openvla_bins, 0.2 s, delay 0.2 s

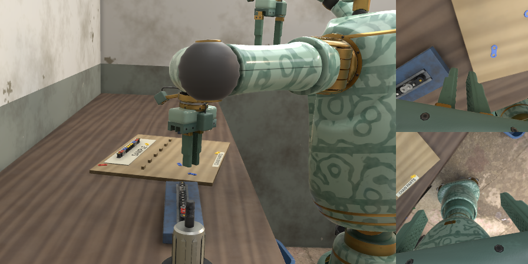R 210 -271 1316, -4 97 23, 59 -16 79, 110. L -16 64 986, -5 97 23, 66 -14 74, 15. Camera 1205, 5 -97 -23

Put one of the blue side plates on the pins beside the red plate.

128 128 128 128 128 128 255 129 133 143 127 111 124 34
